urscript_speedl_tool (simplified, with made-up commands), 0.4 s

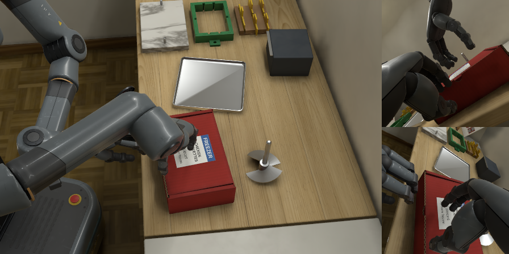R -49 842 577, -3 100 -5, 32 6 95, 63, tips 17 8 124, 27 85 125, 6 89 126, -16 86 121. L -135 888 617, 69 71 15, -70 71 -14, 26, tips 17 -26 124, 25 -68 125, 6 -68 125, -14 -68 121. Base. Camera 1774, 0 79 61, 100 1 0

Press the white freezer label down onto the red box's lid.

right: speedl(in_tool([-0.054, -0.154, -0.116, 0.00, 0.00, 0.00]), a=5)
right: rq_move(69)
right: set_thumb([0.000, 0.000, 0.000])
right: set_index([0.000, 0.000, 0.000])
right: set_middle([0.000, -0.007, -0.002])
right: set_ring([0.000, 0.000, 0.000])
left: speedl(in_tool([-0.160, -0.066, -0.106, 0.00, 0.00, 0.00]), a=5)
left: rq_move(69)
left: set_thumb([0.000, 0.038, 0.001])
left: set_index([0.004, -0.037, 0.000])
left: set_middle([0.000, -0.037, 0.000])
left: set_ring([-0.003, -0.040, 0.000])
set_base([0.000, 0.000, 0.000])
